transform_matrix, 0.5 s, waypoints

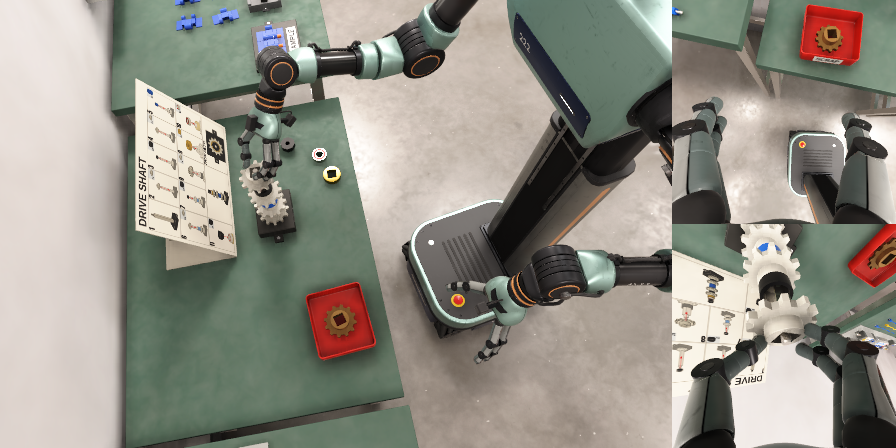R 643 -188 252, 50 40 -77, -46 88 16, 35, tips 0 -27 145, 12 29 147, -12 20 145. L 330 280 203, 50 0 -87, 0 -100 0, 126, tips 0 75 145, 12 -74 147, -12 -74 147. Base. Camera 578 391 1155, -7 -39 -92, -94 32 -7
right matrix: -0.739 -0.456 0.495 0.643 -0.274 0.875 0.398 -0.188 -0.616 0.159 -0.772 0.252; gripper: 0.035; thumb: 0.000 -0.027 0.145; index: 0.012 0.029 0.147; middle: -0.012 0.020 0.145
left matrix: 0.867 -0.002 0.499 0.330 -0.001 -1.000 -0.001 0.280 0.499 0.001 -0.867 0.203; gripper: 0.126; thumb: 0.000 0.075 0.145; index: 0.012 -0.074 0.147; middle: -0.012 -0.074 0.147
base: 0.000 0.000 0.000

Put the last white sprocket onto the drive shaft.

right matrix: -0.739 -0.456 0.496 0.643 -0.274 0.876 0.398 -0.189 -0.616 0.158 -0.772 0.217; gripper: 0.020; thumb: 0.000 -0.020 0.143; index: 0.012 0.019 0.145
left matrix: 0.867 -0.002 0.499 0.330 -0.001 -1.000 -0.002 0.280 0.499 0.001 -0.867 0.203
base: 0.000 0.000 -0.001
